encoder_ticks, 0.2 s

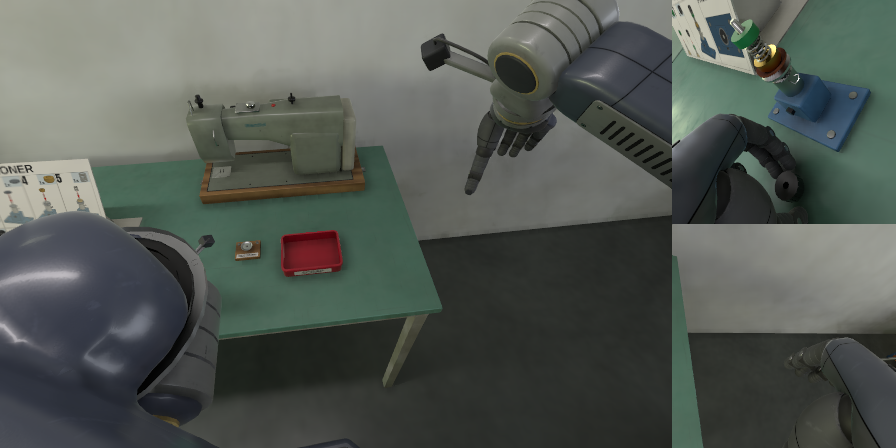R joints -1 106 -82 72 67 -92 71, 539 82 444, 0 0 -100, 100 0 0, 96, tips 15 -12 123, 21 106 124, 4 106 125, -13 107 122, -28 104 102. L joints -46 -36 76 85 -2 -66 79, 184 602 15, 0 0 -100, 20 -98 0, 34, tips 15 -22 124, 24 -71 125, 6 -71 125, -10 -41 63, -22 -41 57. Torso joints 693. Camera 96 47 751, 53 38 -76, 58 -82 0
2035,3251,1118,2868,2810,1006,2860,96,15,-12,123,21,106,124,4,106,125,-13,107,122,-28,104,102,1521,1642,2909,3012,2027,1297,2945,34,15,-22,124,24,-71,125,6,-71,125,-10,-41,63,-22,-41,57,693

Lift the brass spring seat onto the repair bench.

2035,3251,1118,2868,2810,1006,2860,96,15,-12,123,21,106,124,4,106,125,-13,107,122,-28,104,102,1521,1642,2909,3012,2027,1297,2945,35,15,-22,124,24,-71,125,6,-71,125,-10,-40,65,-21,-40,59,693
